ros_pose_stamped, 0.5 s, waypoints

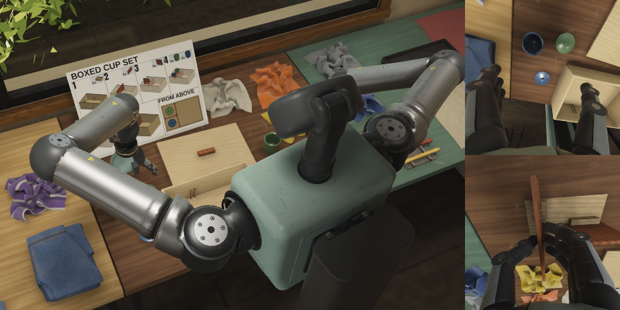R 367 -393 82, 0 0 -100, 15 99 0, 9, tips 0 -16 145, 23 11 147, 0 11 147, -23 11 147. L 523 201 180, 0 0 -100, 0 -100 0, 126, tips 0 76 145, 23 -74 147, 0 -74 147, -23 -74 147. Base. Camera -416 562 1554, 50 -38 -78, -55 -84 5
right_pose: {position: {x: 0.3674, y: -0.3928, z: 0.0822}, orientation: {x: 0.077, y: 0.997, z: 0.001, w: 0.001}}
right_gripper: {position: 0.0090}
right_thumb: {thumb_x: 0.0000, thumb_y: -0.0162, thumb_z: 0.1448}
right_index: {index_x: 0.0230, index_y: 0.0106, index_z: 0.1470}
right_middle: {middle_x: 0.0000, middle_y: 0.0106, middle_z: 0.1470}
right_ring: {ring_x: -0.0230, ring_y: 0.0114, ring_z: 0.1469}
left_pose: {position: {x: 0.5226, y: 0.2012, z: 0.1804}, orientation: {x: -1.000, y: 0.000, z: 0.001, w: 0.000}}
left_gripper: {position: 0.1261}
left_thumb: {thumb_x: 0.0000, thumb_y: 0.0757, thumb_z: 0.1449}
left_index: {index_x: 0.0230, index_y: -0.0741, index_z: 0.1465}
left_middle: {middle_x: 0.0000, middle_y: -0.0741, middle_z: 0.1465}
left_ring: {ring_x: -0.0230, ring_y: -0.0741, ring_z: 0.1465}
base: {forward: 0.0000, left: 0.0000, turn_left: 0.000}

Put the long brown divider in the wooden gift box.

right_pose: {position: {x: 0.3673, y: -0.3929, z: 0.0822}, orientation: {x: 0.077, y: 0.997, z: 0.001, w: 0.001}}
right_gripper: {position: 0.0000}
right_thumb: {thumb_x: 0.0000, thumb_y: -0.0020, thumb_z: 0.1407}
right_index: {index_x: 0.0230, index_y: 0.0007, index_z: 0.1445}
right_middle: {middle_x: 0.0000, middle_y: 0.0009, middle_z: 0.1445}
right_ring: {ring_x: -0.0230, ring_y: 0.0023, ring_z: 0.1444}
left_pose: {position: {x: 0.5226, y: 0.2011, z: 0.1805}, orientation: {x: -1.000, y: 0.000, z: 0.000, w: 0.000}}
